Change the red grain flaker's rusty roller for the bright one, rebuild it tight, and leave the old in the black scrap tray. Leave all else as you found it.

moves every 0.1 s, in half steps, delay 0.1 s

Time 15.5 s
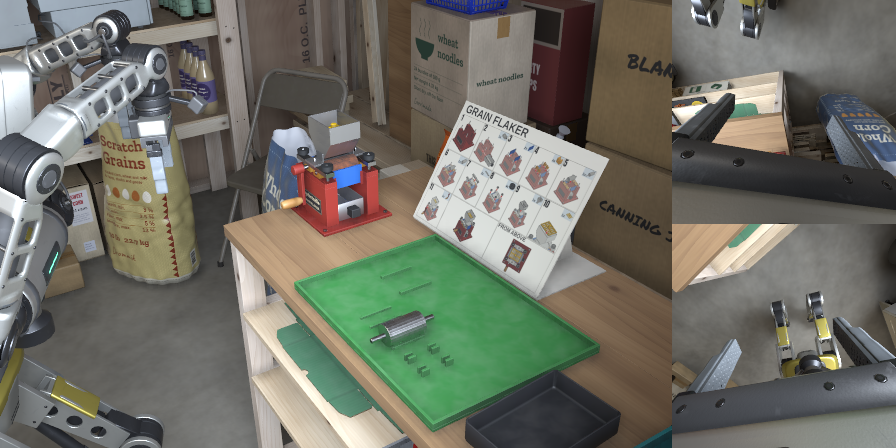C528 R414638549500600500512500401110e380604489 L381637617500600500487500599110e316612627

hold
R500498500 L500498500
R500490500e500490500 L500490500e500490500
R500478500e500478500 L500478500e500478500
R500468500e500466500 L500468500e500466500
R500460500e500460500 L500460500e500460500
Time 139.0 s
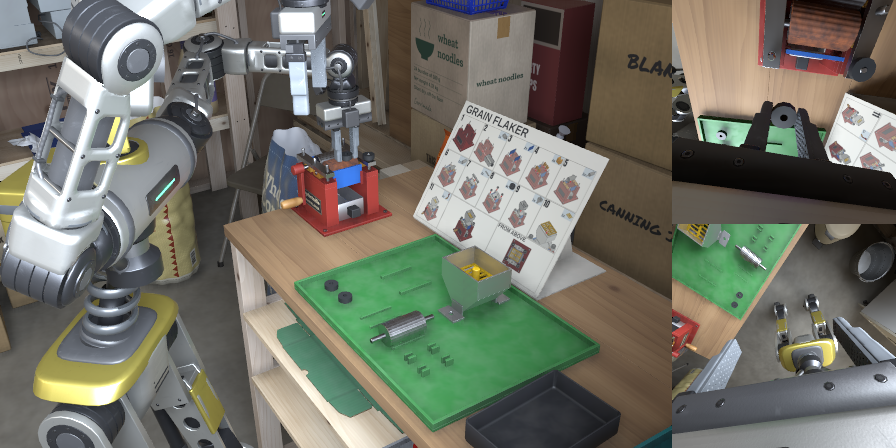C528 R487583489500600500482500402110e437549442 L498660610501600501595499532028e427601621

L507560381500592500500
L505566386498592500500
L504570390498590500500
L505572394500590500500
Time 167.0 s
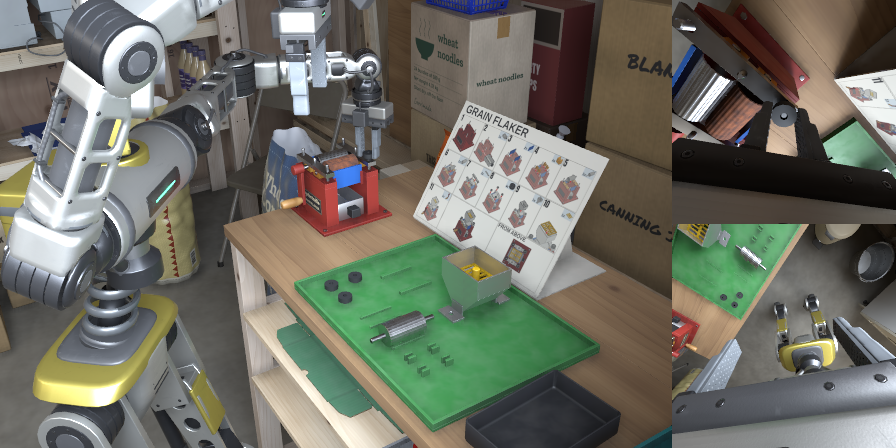C528 R487583489500600500482500402110e437549442 L511668636500600500592500461027e441611620

L500500500500378500500
L500500500500378500500
L500500500500378500500
L500500500500378500500
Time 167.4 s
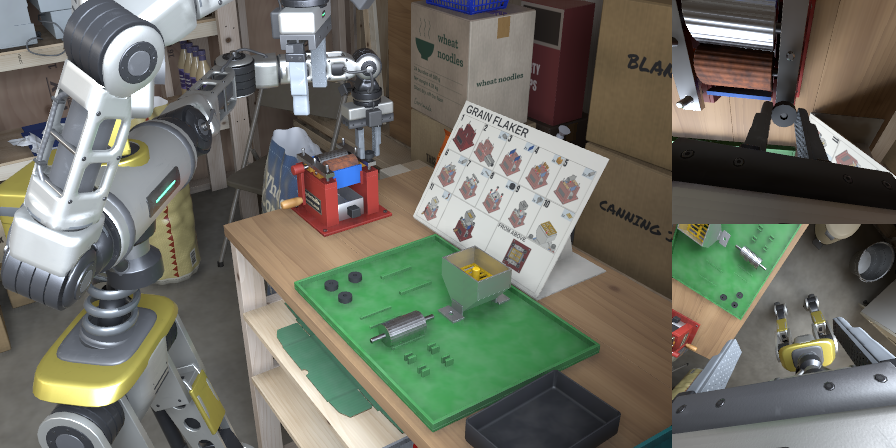C528 R487583489500600500482500402110e437549442 L511668636500600500588500548027e441611620

L500500500500378500500
L500500500500378500500
L500500500500406500500
L500500500500454500500
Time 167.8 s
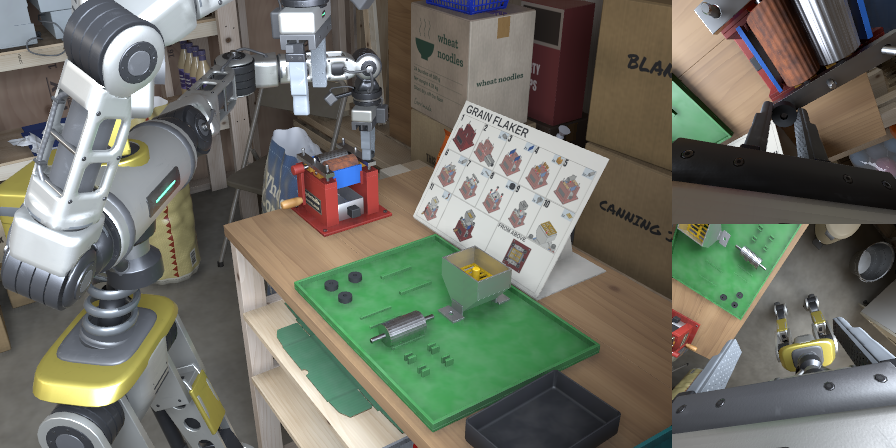C528 R487583489500600500482500402110e437549442 L511668636500600500519500598027e441611620

hold
L500500500500498500500
hold
hold
L500500500500500500510
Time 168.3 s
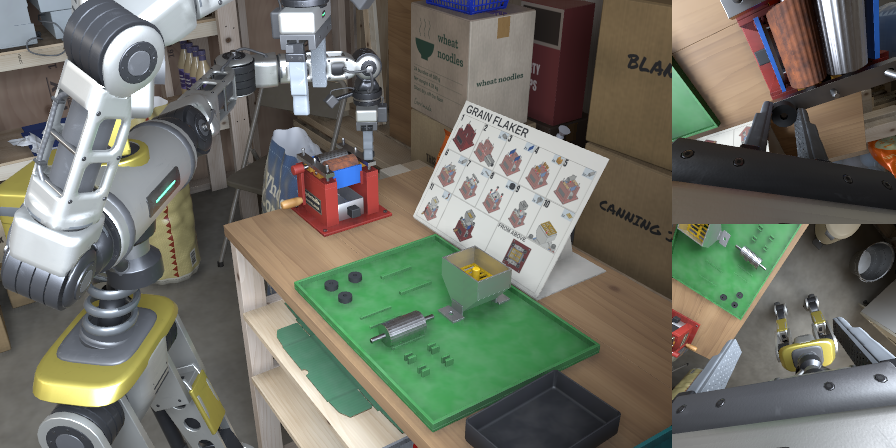C528 R487583489500600500482500402110e437549442 L511668636500600500507500600027e441611620

hold
hold
hold
L500500500500526500500
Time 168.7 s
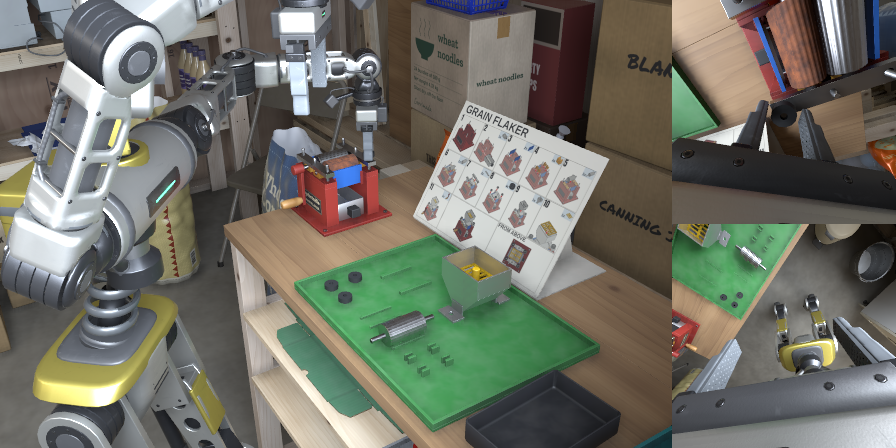C528 R487583489500600500482500402110e437549442 L511668636500600500507500600037e441611620

L500500500500572500500
L500500500500606500500
L500500500500616500500
L500500500500618500500
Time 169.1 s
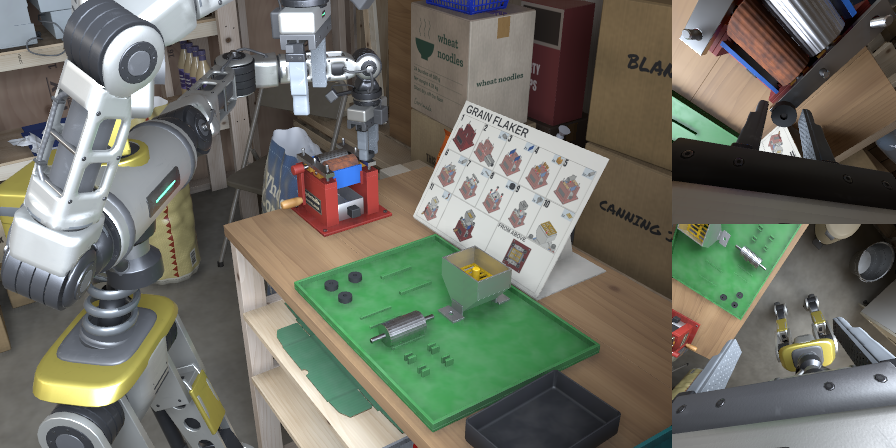C528 R487583489500600500482500402110e437549442 L511668636500600500559500581037e441611620

L500500500500618500500
L500500500500618500500
L500500500500618500500
L500500500500618500500
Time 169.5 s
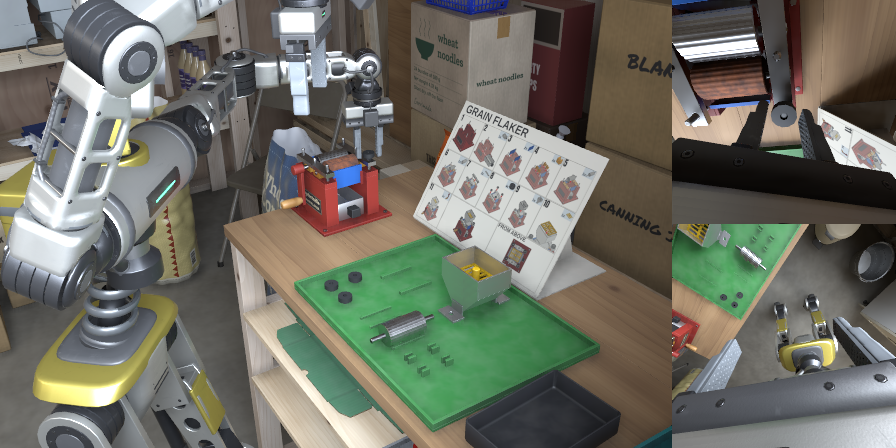C528 R487583489500600500482500402110e437549442 L511668636500600500600500507037e441611620

L500500500500618500500
L500500500500618498500
L500500500500618498500e500502502
L500498500502592500500
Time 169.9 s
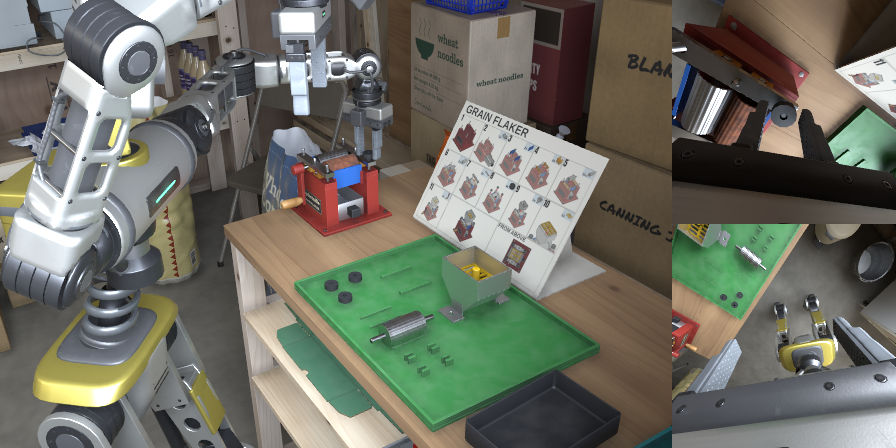C528 R487583489500600500482500402110e437549442 L511668636500600500570500428037e441611620

L500500500500546500500
hold
L500500500500500500500
L500500500
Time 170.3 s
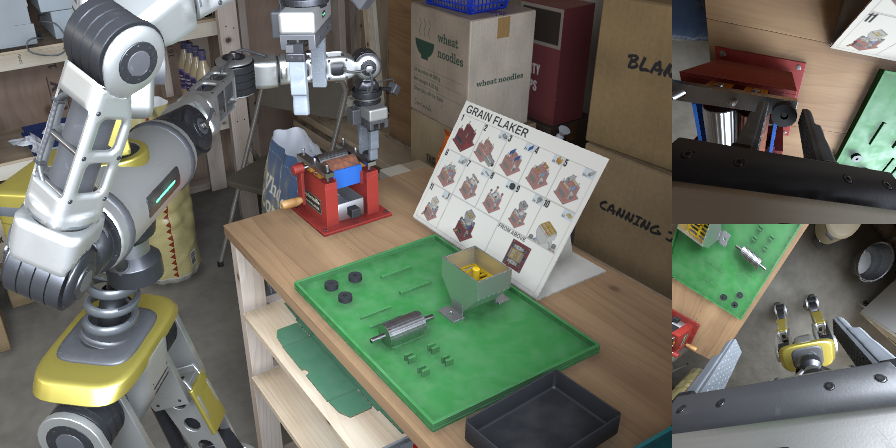C528 R487583489500600500482500402110e437549442 L511668636500600500544500410037e441611620

L500500500500500500463
hold
hold
hold
L500500500500474500500
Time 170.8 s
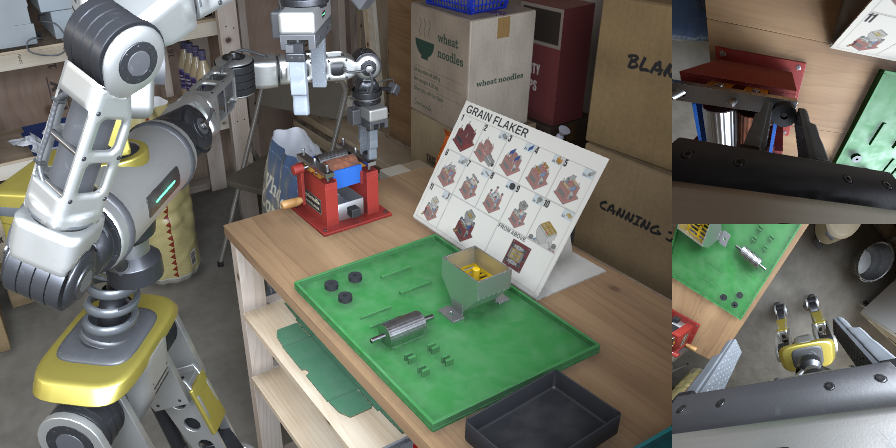C528 R487583489500600500482500402110e437549442 L511668636500600500544500410028e441611620

L500500500500428500500
L500500500500394500500
L500500500500384500500
L500500500500382500500
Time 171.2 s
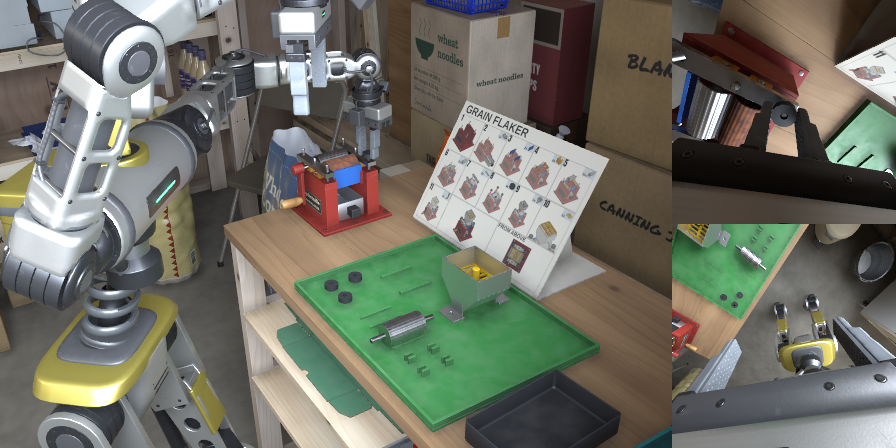C528 R487583489500600500482500402110e437549442 L511668636500600500579500438028e441611620

L500500500500382500500
L500500500500382500500
L500500500500382500500
L500500500500382500500
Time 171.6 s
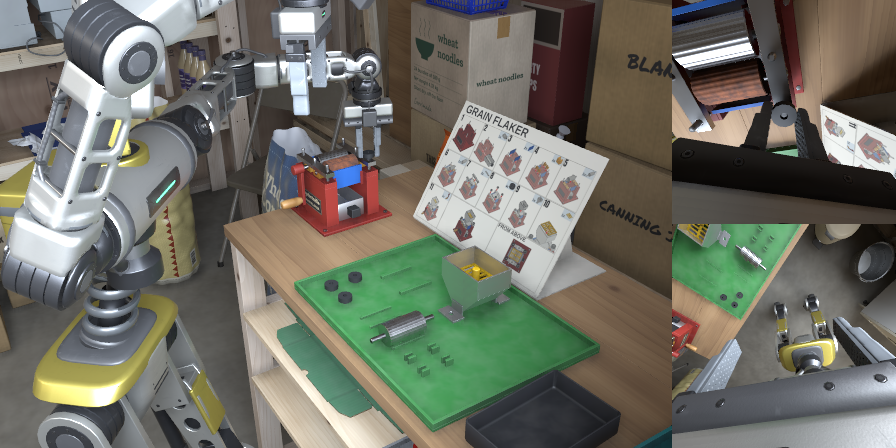C528 R487583489500600500482500402110e437549442 L511668636500600500598500520028e441611620

L500500500500382500500
L500496500500386500500
L500488500500396500500
L500484500500424500500
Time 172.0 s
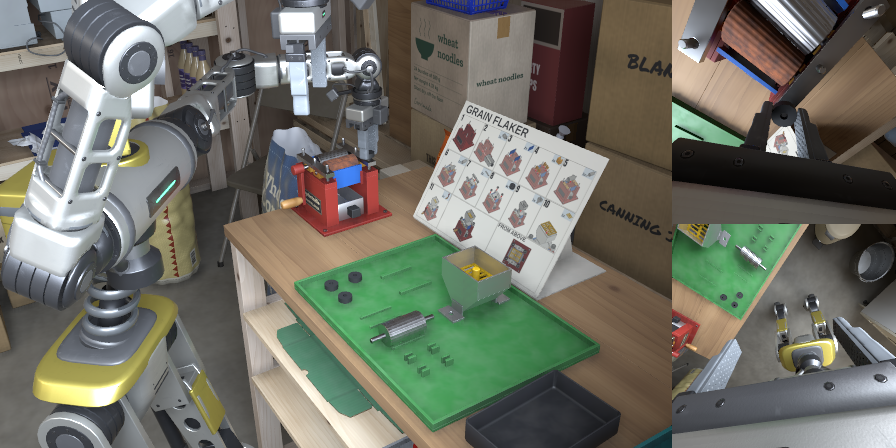C528 R487583489500600500482500402110e437549442 L511668636500600500549500587028e441611620

L500484500500464498500
L500498500500490500500
L500502500
hold
